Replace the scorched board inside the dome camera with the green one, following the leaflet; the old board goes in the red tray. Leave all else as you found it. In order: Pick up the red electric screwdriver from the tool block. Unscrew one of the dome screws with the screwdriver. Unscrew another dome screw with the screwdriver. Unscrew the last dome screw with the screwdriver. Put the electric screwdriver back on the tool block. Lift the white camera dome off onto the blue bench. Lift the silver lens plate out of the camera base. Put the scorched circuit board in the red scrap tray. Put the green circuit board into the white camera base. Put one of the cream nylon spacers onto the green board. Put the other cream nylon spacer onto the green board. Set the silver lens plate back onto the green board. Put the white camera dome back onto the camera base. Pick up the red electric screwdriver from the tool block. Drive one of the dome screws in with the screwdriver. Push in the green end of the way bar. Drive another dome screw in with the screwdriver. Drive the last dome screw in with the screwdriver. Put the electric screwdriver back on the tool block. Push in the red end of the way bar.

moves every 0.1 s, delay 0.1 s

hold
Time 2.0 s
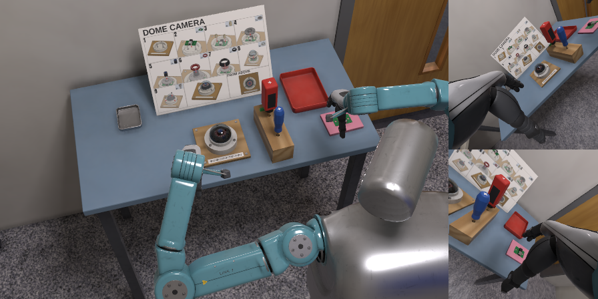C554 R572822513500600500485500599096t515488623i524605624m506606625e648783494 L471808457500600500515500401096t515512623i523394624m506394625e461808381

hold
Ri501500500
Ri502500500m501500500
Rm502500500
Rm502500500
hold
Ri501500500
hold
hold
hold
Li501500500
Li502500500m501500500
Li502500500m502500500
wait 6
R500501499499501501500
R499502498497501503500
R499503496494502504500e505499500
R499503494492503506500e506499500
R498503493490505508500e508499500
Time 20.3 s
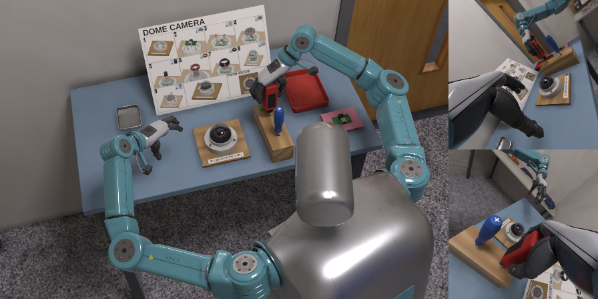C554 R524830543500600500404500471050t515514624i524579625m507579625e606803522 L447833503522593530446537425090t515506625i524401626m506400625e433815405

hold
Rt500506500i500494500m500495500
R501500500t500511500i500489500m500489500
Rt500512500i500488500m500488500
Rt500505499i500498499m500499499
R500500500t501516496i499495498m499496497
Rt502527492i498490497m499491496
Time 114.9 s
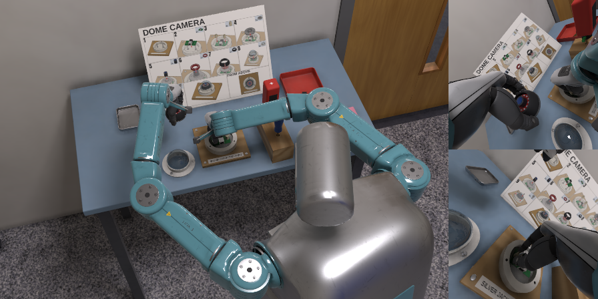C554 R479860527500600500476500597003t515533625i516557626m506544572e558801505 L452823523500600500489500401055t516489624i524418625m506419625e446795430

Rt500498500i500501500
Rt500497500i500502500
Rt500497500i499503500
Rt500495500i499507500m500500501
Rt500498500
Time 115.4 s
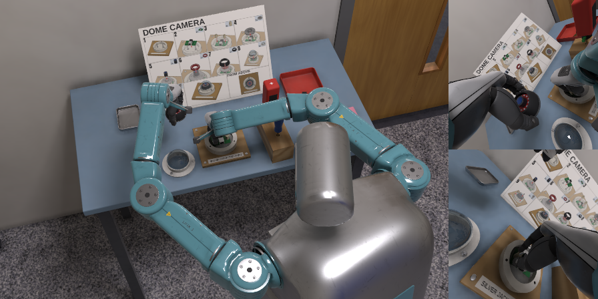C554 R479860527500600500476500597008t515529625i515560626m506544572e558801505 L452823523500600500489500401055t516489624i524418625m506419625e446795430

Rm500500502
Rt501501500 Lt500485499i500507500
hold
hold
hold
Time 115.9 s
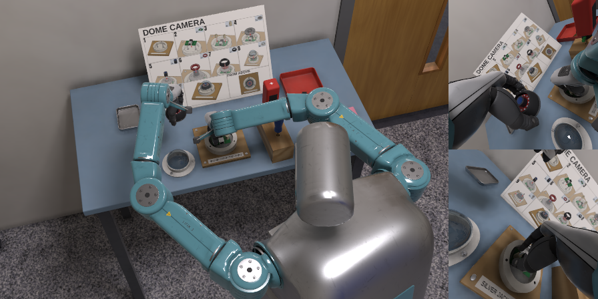C554 R479860527500600500476500597011t515528625i515565626m506544574e558801505 L452823523500600500489500401055t516489625i524418626m506419626e446795430

Lt500484498
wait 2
R500496500
R500489500
R500480500
R501473500500498500500
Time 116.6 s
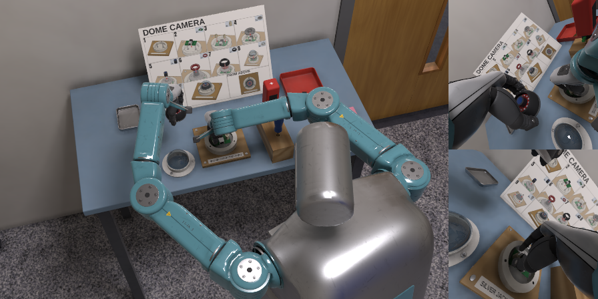C554 R479858527500600500476500597011t515528625i515565626m506544574e558800505 L452823523500600500489500401055t515488625i524418626m506419626e446795430

R502467500500492500500
R503465501499486500500
R505465502500482500500
R507466503500481499500e522483511
R509468503500480499500e521483510
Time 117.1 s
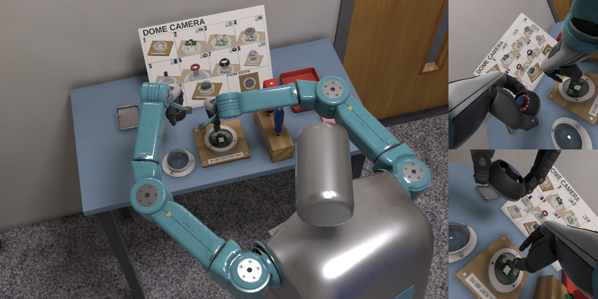C554 R481842528500600500460500591011t515528625i515565626m506544574e565792509 L452823523500600500489500401055t515488625i524418626m506419626e446795430

R511470504499480500500e524487511
R513473505499480500500e525491511
R514475505500481500500e524494510
R514476506500481500500e523493508 L502496500
R516477506499480500500e522496508 L505493501
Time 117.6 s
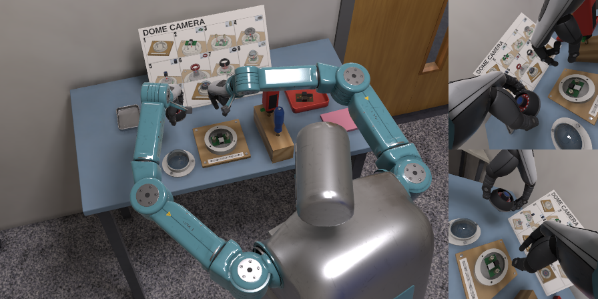C554 R487826530500600500430500571011t515528625i515565626m506544574e577786514 L452823523500600500489500401055t515488625i524418626m506419626e446795430

R518479507499480500500 L514495503
R519481508500481500500 L523501504
R519481508500481500500 L533508506
R520481507500480500500 L539516506501500500500
R521483508500480500500 L541524507
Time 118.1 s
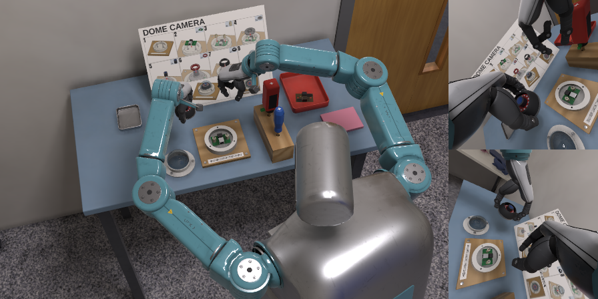C554 R496815533500600500409500542011t515528625i515565626m506544574e588785518 L462823524500600500489500401055t515488625i524418626m506419626e448794432

R522485509500480499500 L539531507
R524486509500480499500 L535535507e507514508
R525486509499480500500 L529538505501500499500e505515506
R526487510499481500500 L520536503
R527489510500481500500 L512533502
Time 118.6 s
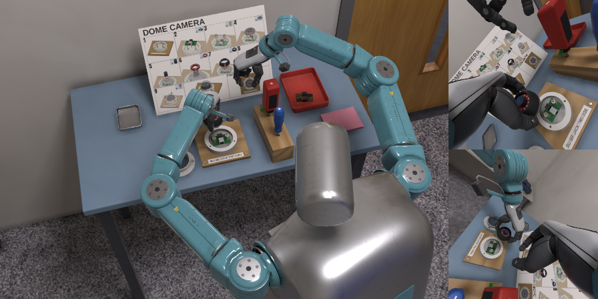C554 R510806538500600500400500503011t515528625i515565626m506544574e596786519 L482841528500600502489502401055t515488625i524418626m506418626e451803437

R527493510500482499500 L506528501
R526497510500485499500 L503522500
R521502508500488500500 L501515500
R517505506500490500500 L500509500
R510506504500493499500 L499504500
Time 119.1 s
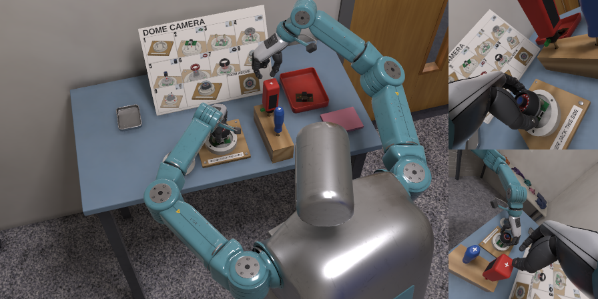C554 R522804542500600500403500477011t515528625i515565626m506544574e599788520 L485852528500600502489502401055t515488625i524418626m506418626e452809437

R504506502
R500504500500499499500e502498499
R500502500500499500500 L500500500
hold
Lt502484498i498508499m500509498
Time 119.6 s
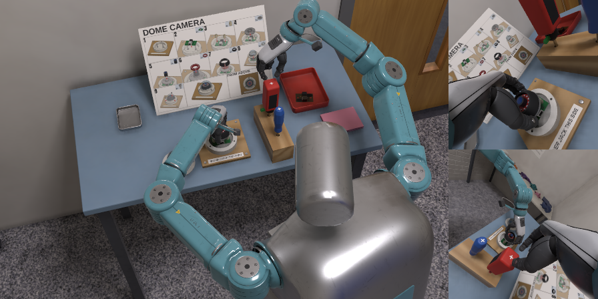C554 R524806543500600500404500470011t515528625i515565626m506544574e601788520 L484854528500600502489502401055t515488625i524418626m506418626e452809437

R500500500
hold
hold
Rt500499500i500502500m500500501
Rt500491502i500512502m499500511
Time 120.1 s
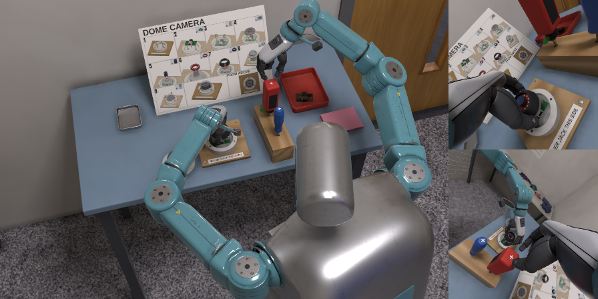C554 R524806543500600500405500470012t515528625i515565626m506544575e601788520 L484854528500600502489502401055t517489625i523418625m506419625e452809437

Rt499476502i503526502m498514535 Lt499484498m500508498
Rt500467499i507533499m499536546
Rt500469496i506524497m499557536
Ri506516496m502548515
Rm502528502
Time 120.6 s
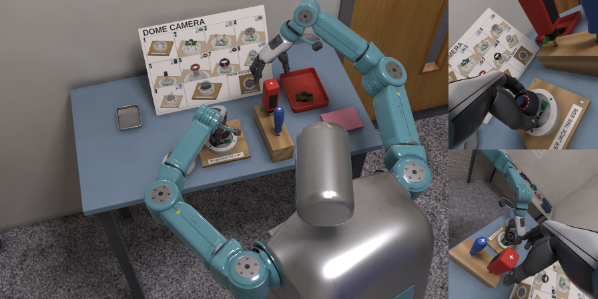C554 R524806543500600500404500470086t515493625i521600626m504588626e601788520 L484854528500600502489502401055t515489624i523418625m506419625e452809437

Ri502504499m502511499
hold
Rt500505501i500490501m500493500 L500501500
Rt500511501i500488501m500488500 L500503500
Rt500513501i500488500m500488500 L501504500
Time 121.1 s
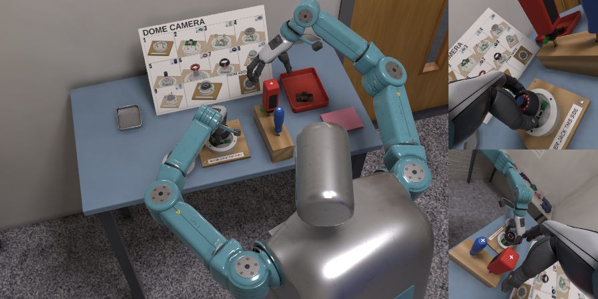C554 R524806543500600500405500470095t515491624i524599625m507601625e601788520 L484854528500600502489502401055t515489624i523418625m506419625e452809437

Rt500513500i500489500m500488500 L501504500
Rt500510500i500494500m500495500 L500504500
Rt500506500i500495500m500495500 L500504500
Ri500498500m500499500 L500503500
Rt500508500i500495500m500495500
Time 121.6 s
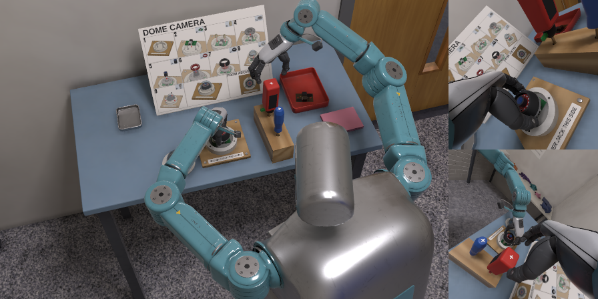C554 R524806543500600500405500470066t515507624i524587625m507588625e601788520 L485856528500600502489502401055t515489624i523418625m506419625e452811437

Rt500501500i500499500m500499500
Rt500506500i500497500m500496500
Rt500497500i500501500m500499500
L500501500
Rm500501500 L500503500
L500504499
L500504499
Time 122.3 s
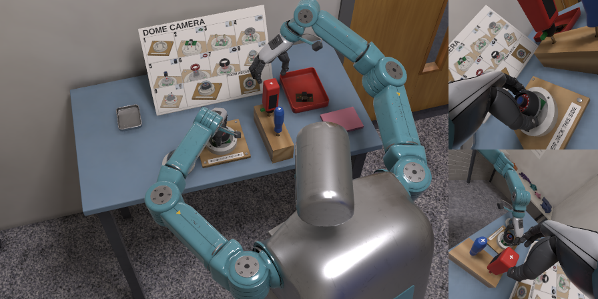C554 R524806543500600500405500470061t515509624i524585625m506585625e601788520 L485857528500600502489502401055t515489624i523418625m506419625e452811437

L500504500
hold
hold
hold
Lt501492500i500504500m500504500
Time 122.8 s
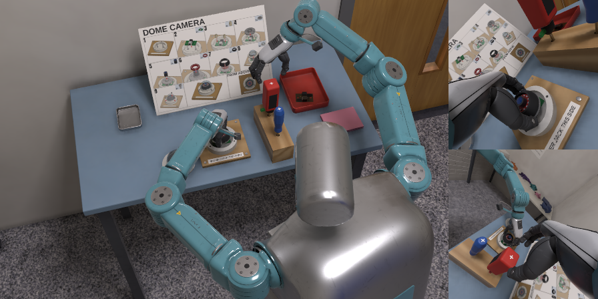C554 R524806543500600500405500470062t515508624i524585625m506585625e601788520 L485858528500600502489502401055t515489624i523418625m506419625e452812437

Lt501500500i500501500m500501500
Lt500501500i500499500m500499500
Lt500501500i500498500m500498500
Lt500502500i500498500m500498500
Lt500502500i500497500m500497500
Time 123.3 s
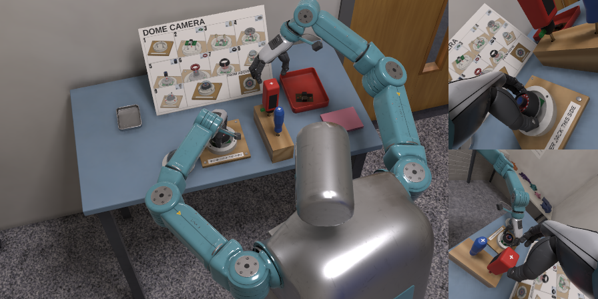C554 R524806543500600500405500470062t515508624i524585625m506585625e601788520 L485858528500600502489502401059t515491624i524416625m506417625e452812437

Lt500506500i500494500m500494500
Lm500494500
hold
hold
hold
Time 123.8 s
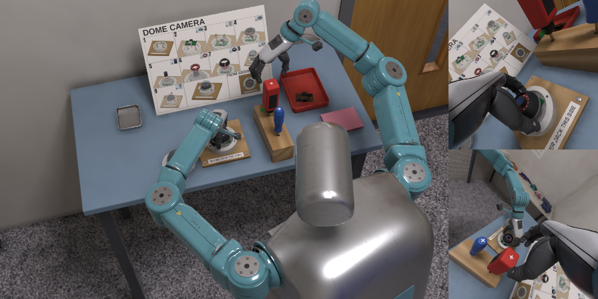C554 R524806543500600500405500470062t515508624i524585625m506585625e601788520 L485858528500600502489502401072t515497625i524410625m506410625e452812437

hold
L500496500t500506500i500494500m500494500
L500490499t500509500i500491500m500491500
L500481500
L499473499
L492466496500499501500e495479497
L483464490
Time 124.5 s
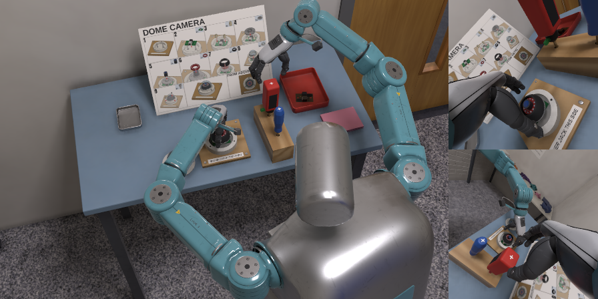C554 R524806543500600500405500470062t515508624i524585625m506585625e601788520 L484849528500600502489502401090t515506624i524401625m506401625e451806436

L470473482499498500500
L459486476
L453498473499498500500
L454506473499497500500
L459512476e482504470
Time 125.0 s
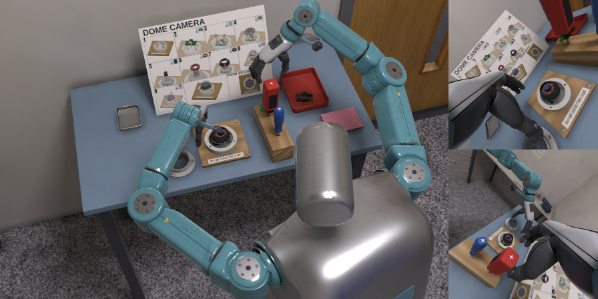C554 R524806543500600500405500470062t515508624i524585625m506585625e601788520 L468840519500600502492501400090t515506624i524401625m506401625e442803426

L466516480499498500500
L476518486
L484518491499499500500
L492514496
L497509498
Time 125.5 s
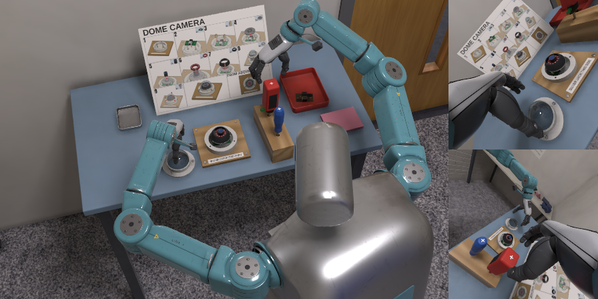C554 R524806543500600500404500470062t515508624i524585625m506585625e601788520 L452848509500600500495500400090t515506624i524401625m506401625e435807415

L499505500
hold
hold
hold
hold
L500502499
